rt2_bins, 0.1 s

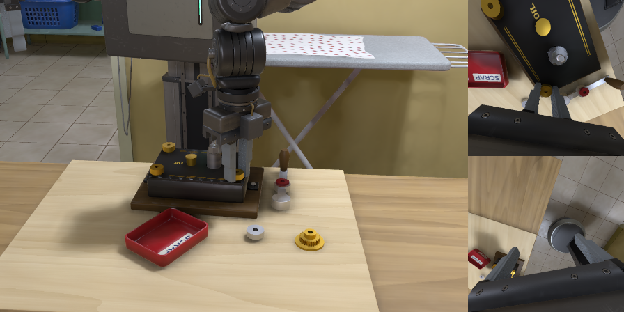R 457 -192 1137, 1 1 -100, -73 -68 -1, 110. L 550 270 960, 0 0 -100, -82 58 0, 21. Base. Camera 1326 458 1390, -87 -22 -45, -25 97 1

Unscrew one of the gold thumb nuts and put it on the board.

0 128 128 128 128 128 128 0 128 128 128 128 128 171 254 128 128 128
